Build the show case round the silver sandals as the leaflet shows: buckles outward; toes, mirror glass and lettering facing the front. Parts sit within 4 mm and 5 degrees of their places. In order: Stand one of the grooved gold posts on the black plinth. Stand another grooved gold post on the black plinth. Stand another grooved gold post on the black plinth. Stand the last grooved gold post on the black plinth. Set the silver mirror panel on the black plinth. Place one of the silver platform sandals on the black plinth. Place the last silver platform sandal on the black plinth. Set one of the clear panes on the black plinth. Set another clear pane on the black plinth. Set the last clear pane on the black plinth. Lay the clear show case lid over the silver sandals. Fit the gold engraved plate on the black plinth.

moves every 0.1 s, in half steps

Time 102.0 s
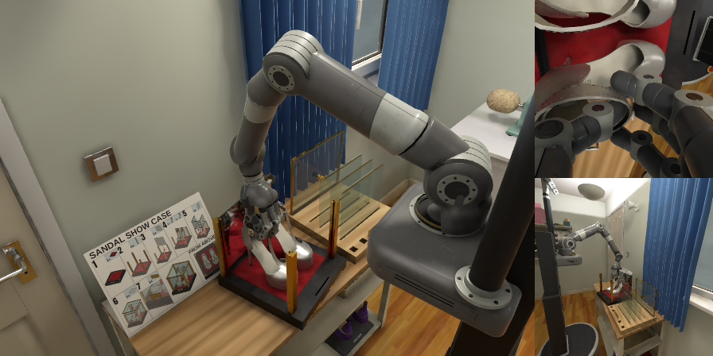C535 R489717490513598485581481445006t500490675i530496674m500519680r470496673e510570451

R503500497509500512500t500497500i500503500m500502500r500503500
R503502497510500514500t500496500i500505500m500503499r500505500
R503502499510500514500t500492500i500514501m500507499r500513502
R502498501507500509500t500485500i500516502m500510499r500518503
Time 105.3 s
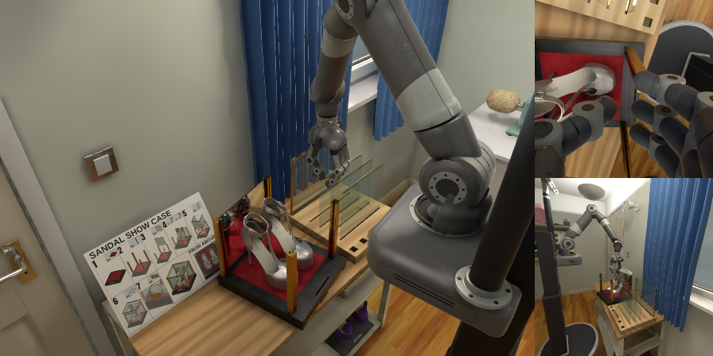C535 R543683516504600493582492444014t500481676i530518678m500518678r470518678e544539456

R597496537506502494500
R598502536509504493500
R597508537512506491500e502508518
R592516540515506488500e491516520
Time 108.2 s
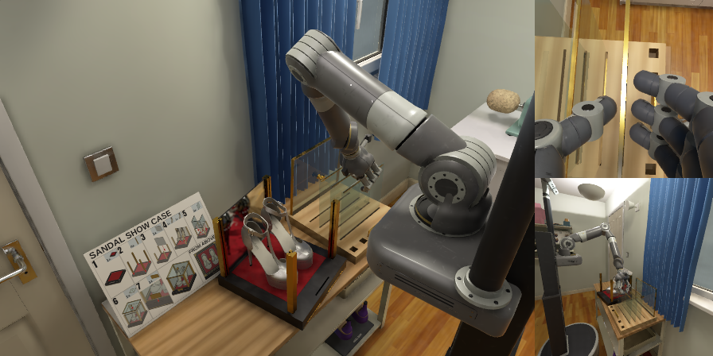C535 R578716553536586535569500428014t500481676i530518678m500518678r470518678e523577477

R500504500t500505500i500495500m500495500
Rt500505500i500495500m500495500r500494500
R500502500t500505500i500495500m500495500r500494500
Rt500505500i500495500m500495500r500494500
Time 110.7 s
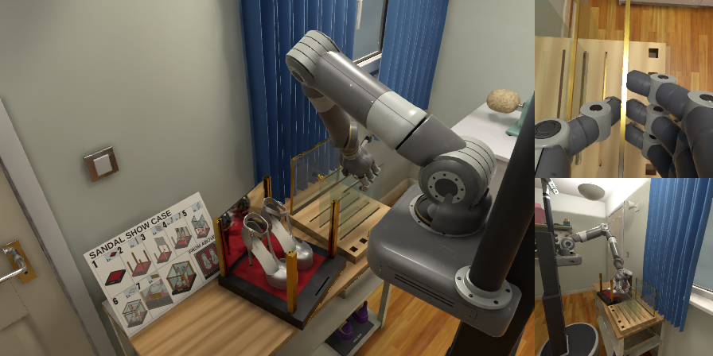C535 R579716552537587534569499427000t500488675i530510677m500510677r470510678e522578477

R505468493497502497500
R505450493497504497500
R503432492496504494500
R498416493494504494500
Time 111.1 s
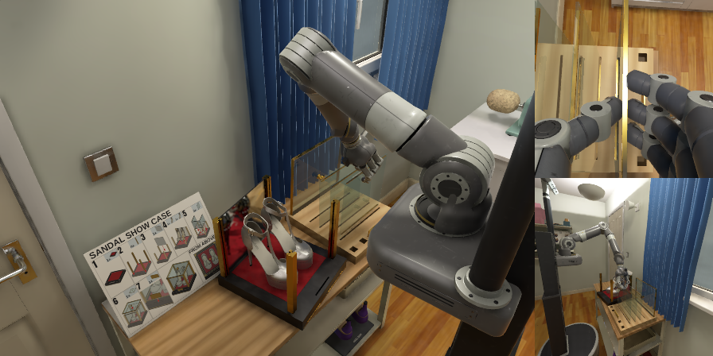C535 R580703551540586530567495426000t500488675i530510678m500510678r470510678e519574470

R489408490495504496500e482466444
R477406481497504497500e483460434
R468410471497502497500e481462423
R454414462497498497500e482464415
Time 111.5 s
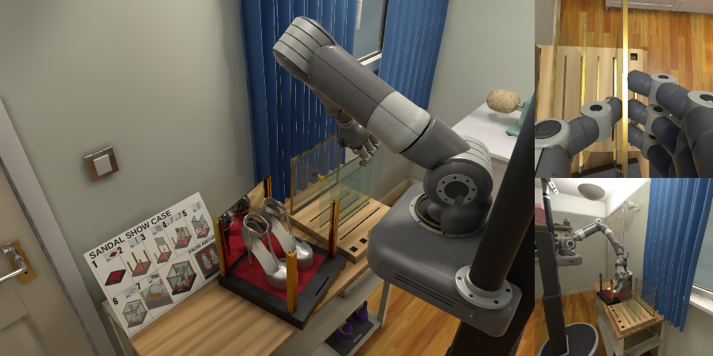C535 R574683546542586528566492425000t500488675i530510678m500510678r470510678e515565456

R444420456e484466409
R439424452499498497500e488468404
R437426450499496497500e491474403
R438428448e486492399
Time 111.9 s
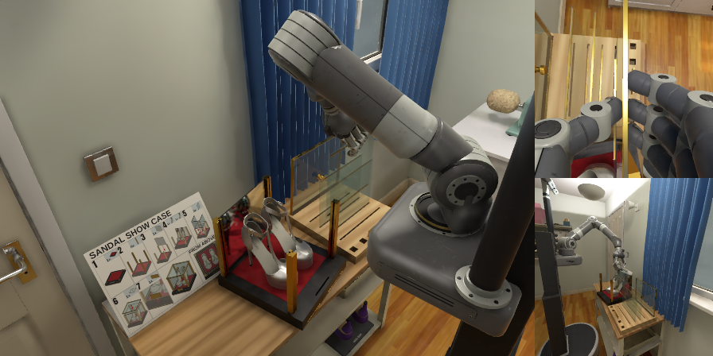C535 R560666535542586529568492427000t500488675i530510678m500510678r470510678e513557434

R434432446501498498500e489496400
R431438443501496498500e501490404
R431442439498496499500e509488410
R430448436498496499500e514492414
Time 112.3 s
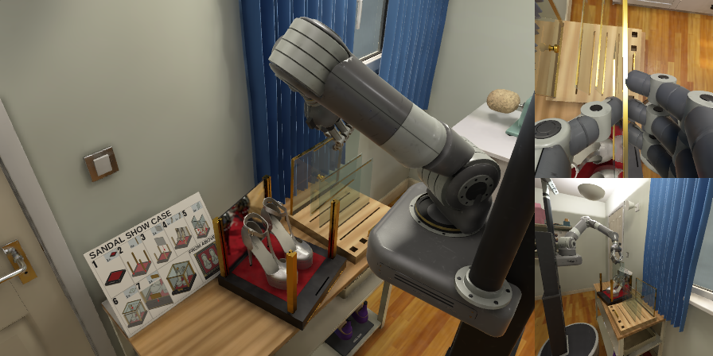C535 R545653522541586530570492429000t500488675i530510678m500510678r470510678e513554412

R430452434498496499500e517492417
R430458430499494497500e521494420
R432464424499494497500
R438470418498494499500
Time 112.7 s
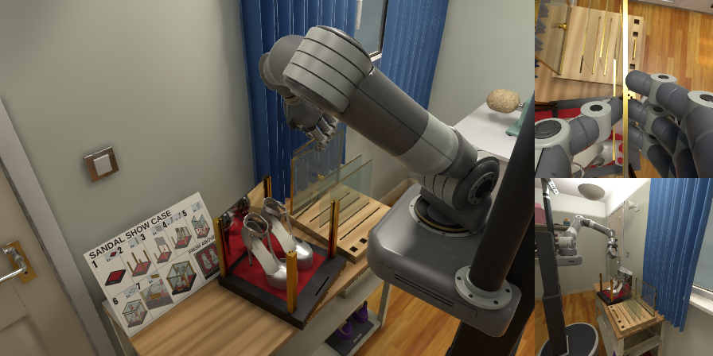C535 R530644506540586532573491432000t500489675i530510678m500510678r470510678e518553394

R445476412498494499500
R460480411498492499500
R475482416498492499500
R489490432498494499500
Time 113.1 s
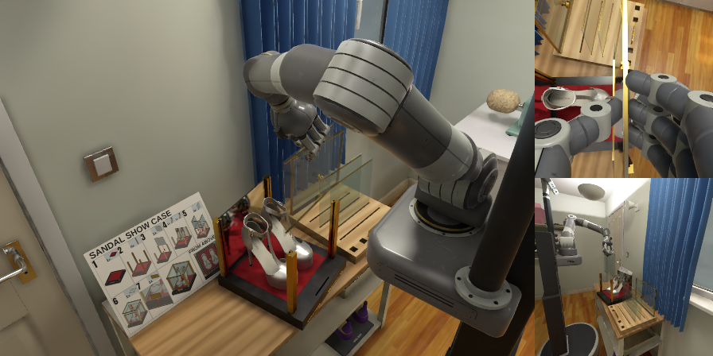C535 R522640487537586534577491437000t500489675i530510678m500510678r470510678e528552376

R498498452
R501504475499498497500
R500510489
R501512498500500500500
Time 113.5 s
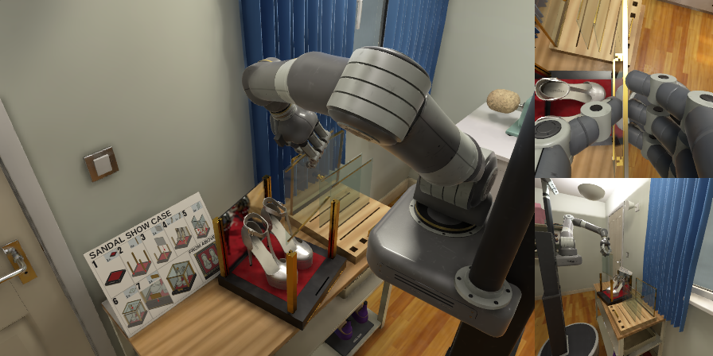C535 R522641482538586535578491438000t500489675i530510678m500510678r470510678e531553370

R500510500
hold
R500500500
hold
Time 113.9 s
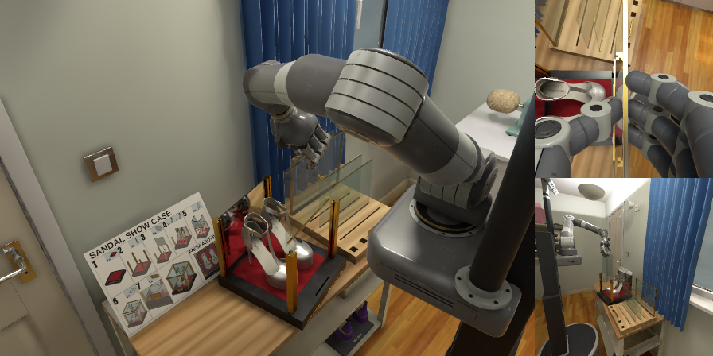C535 R522643482538586535578491438000t500489675i530510678m500510678r470510678e531554370

hold
R503498499i500489495m500489495
R503498497
R508500495
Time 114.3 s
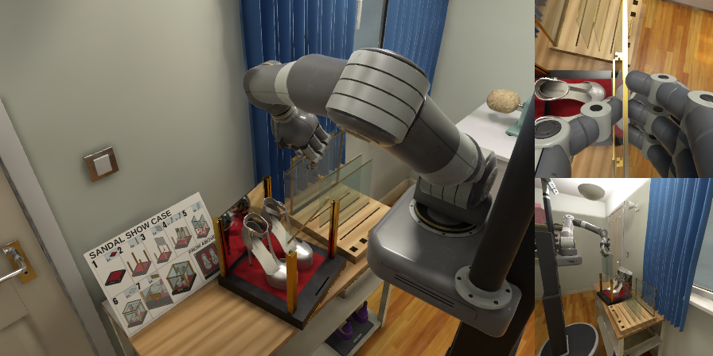C535 R522643481538586535578491438000t500489675i530510678m500510678r470510678e531554370

R512502491500498500500
R514502490e516494491
R512504490500498500500e513494492
R511506493e506500494
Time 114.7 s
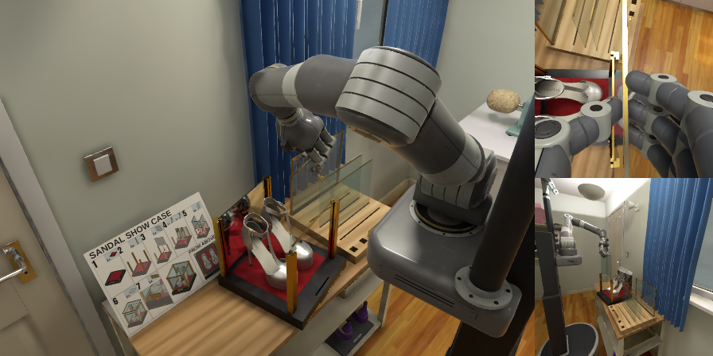C535 R525644479537586535579491439000t500489675i530510678m500510678r470510678e533553368

R505508498e499502496
R500510500e496502499
R500510500e496502501
R501510498e498502499
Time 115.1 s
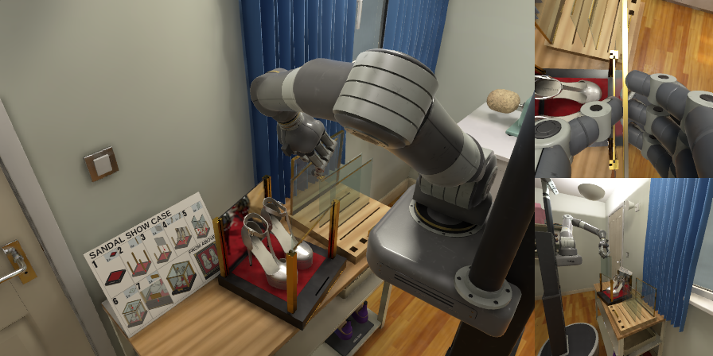C535 R526646479537586535579491439000t500489675i530510678m500510678r470510678e533553368

R500506500e498502499
R500504500e498502499
hold
hold
hold
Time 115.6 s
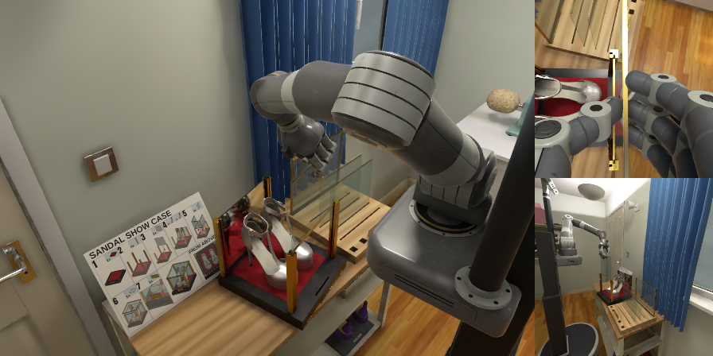C535 R526648479537586535579491439000t500489675i530510678m500510678r470510678e532554368

R500504500
R502514501
R503530499502500501500
R503544497
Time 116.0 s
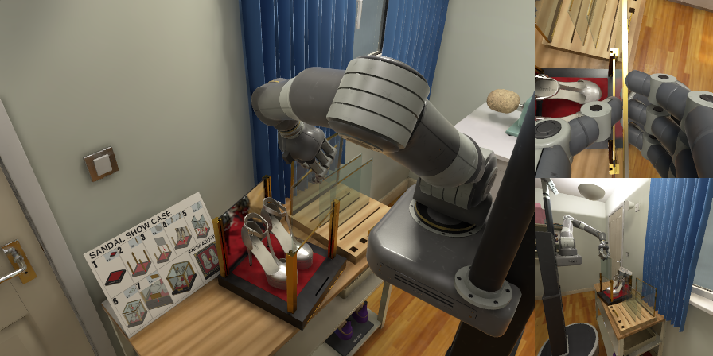C535 R526653479537586536579491439000t500489675i530510678m500510678r470510678e531555368

R501558496
R501570498
R500580500e465522519
R500584500
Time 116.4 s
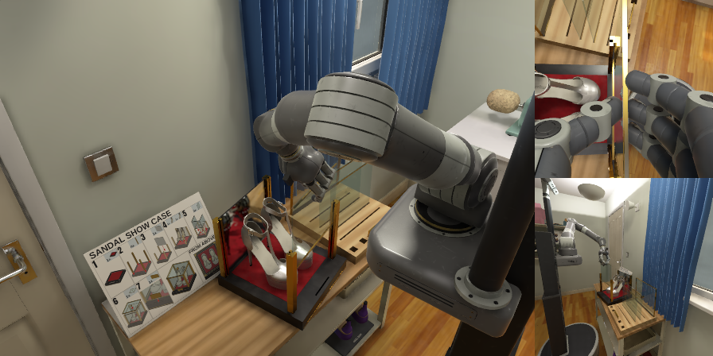C535 R526670479537586536579491439000t500489675i530510678m500510678r470510678e523560371

R500586500
R500588500
R500588500
R501586498
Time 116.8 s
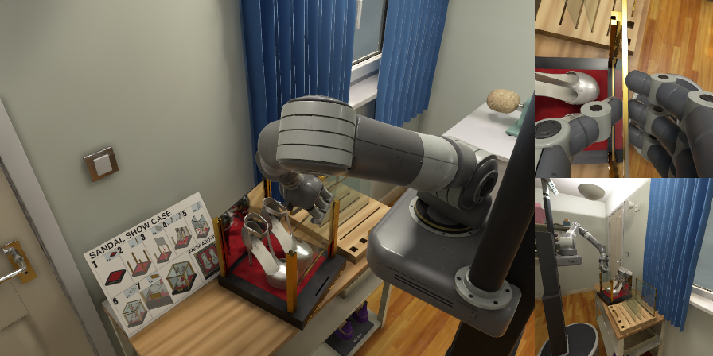C535 R526690479538585536579491439000t500489675i530510678m500510678r470510678e513570376

R501582498
R500574500
R500554500
R500534500
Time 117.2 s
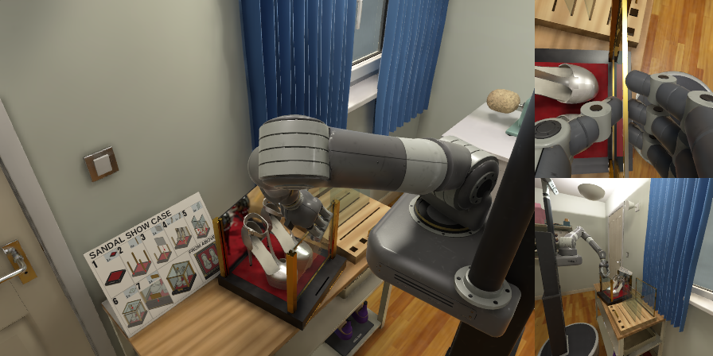C535 R526705479537586536579491439000t500489675i530510678m500510678r470510678e506579381

R500518500
R501508498
hold
hold
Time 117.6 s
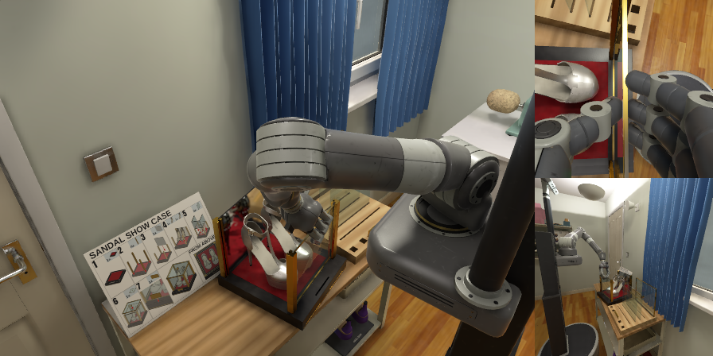C535 R526708479537586536579491439000t500489675i530510678m500510678r470510678e505581382

R500498500
hold
R500500500t500514493i500491496m500491496r500492497
Rt500505498i500497499m500497499r500497499
Rt500499500i500501500m500501500r500501500
Rt500498500i500502500m500502500r500502500
Rt500497500i500503500m500503500r500503500
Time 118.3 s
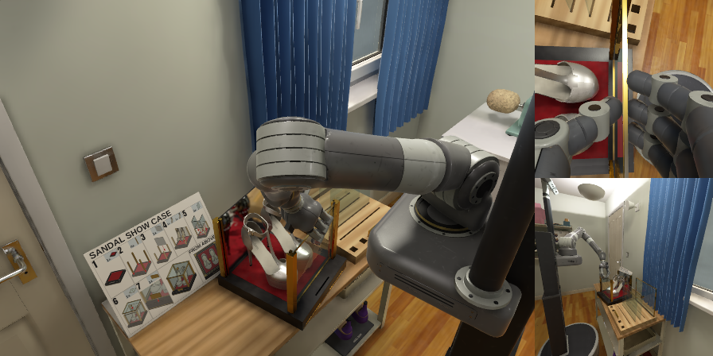C535 R526708479537586536579492439002t500486676i530512678m500512678r470512678e505581382

Rt500496500i500504500m500504500r500504500
Rt500495500i500505500m500505500r500505500
hold
Rt500497500
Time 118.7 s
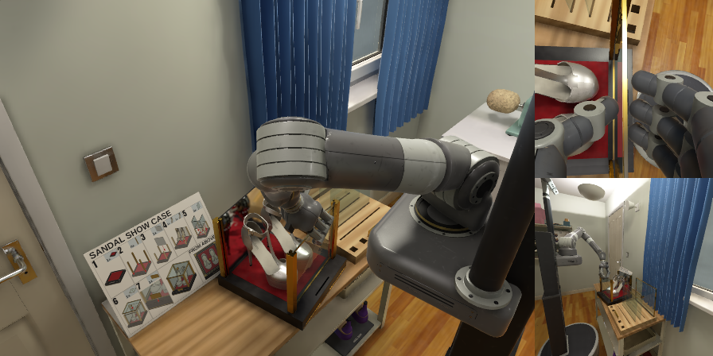C535 R526708479537586536579492439011t500482676i530516678m500516678r470516678e505581382

hold
Ri500501500
hold
hold
R500492500
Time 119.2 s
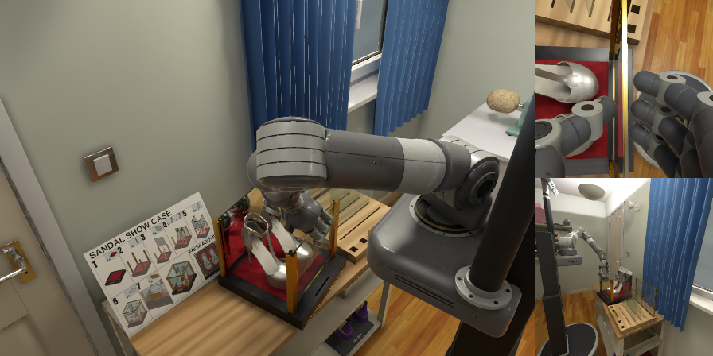C535 R526708479537586536579492439014t500480676i530518678m500517678r470517678e505581382

R498482499
R497460497
R496438499
R497426509501504503500
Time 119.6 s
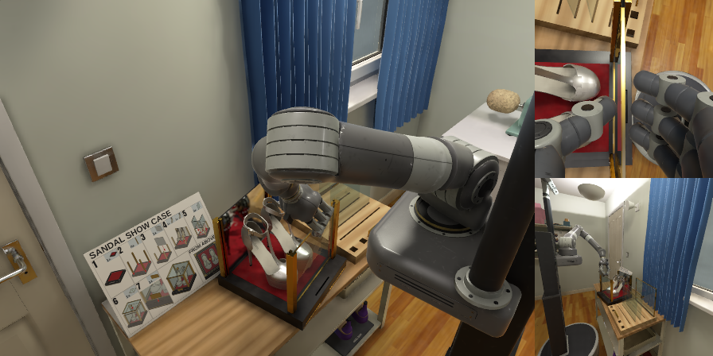C535 R525697479536586536579492439014t500480676i530518678m500517678r470517678e509575379

R499422525501508504500
R503428550500512506500
R506442577501516509500
R509466593501516509500
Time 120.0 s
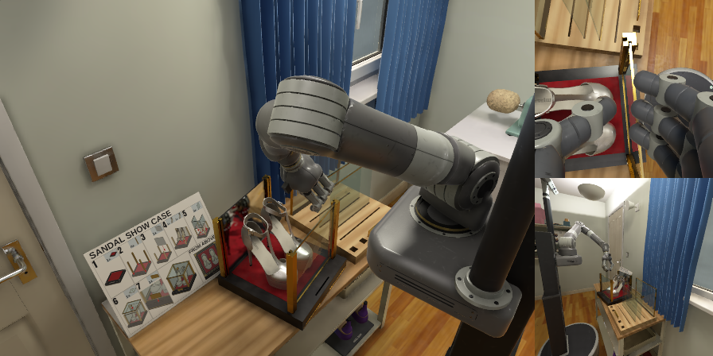C535 R526683491534588532573497431014t500480676i530518678m500517678r470517678e511567385

R512490600502514507500
R523512602502510505500
R530526598503506503500e474512607
R540532593502504501500e480516608
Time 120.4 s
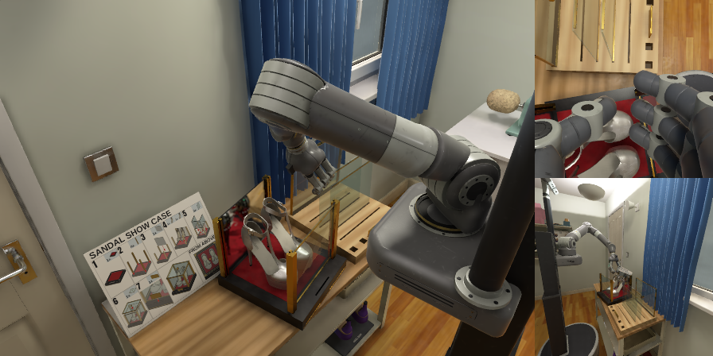C535 R531686513534589530567500426014t500480676i530518678m500517678r470517678e504568408

R548534590502502501500e485520601
R552534585504500501500e492520597
R557532583504498499500e500518594
R562530580
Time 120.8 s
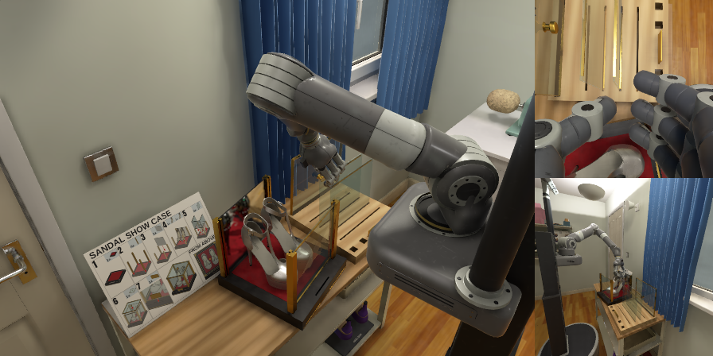C535 R544693533535588531567500426014t500480676i530518678m500517678r470517678e502573431

R565530579503498499500
R567526578503498499500
R568524576503496497500
R565522568
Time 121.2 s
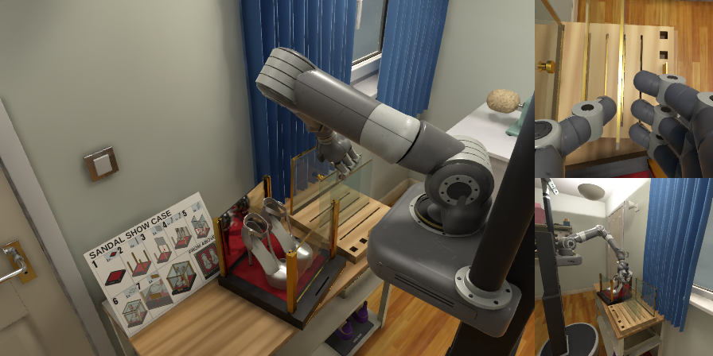C535 R559699550536587533568499427014t500480676i530518678m500517678r470517678e506578452

R557518559504498499500
R539512540
R518506519
R505502504500498500500
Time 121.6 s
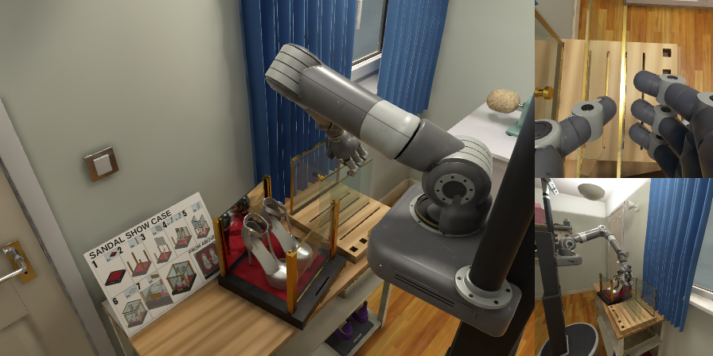C535 R566702558536587534569500427014t500480676i530518678m500517678r470517678e511580463

R500500500
hold
R500500500
hold
R502506501
